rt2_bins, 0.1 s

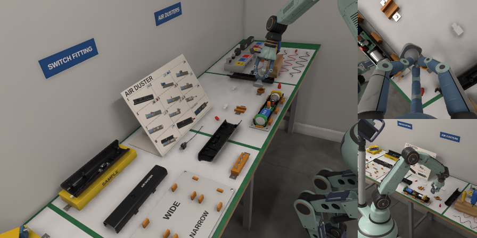R 482 -38 900, 6 36 -93, 54 -80 -27, 10, tips 0 -17 146, 11 3 148, -10 2 147. Base. Camera -168 1039 1498, 65 -52 -55, -68 -73 -12

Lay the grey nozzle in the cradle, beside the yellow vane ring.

0 110 121 129 140 146 116 255 128 128 128 128 128 128 128 128 128 128 128 128
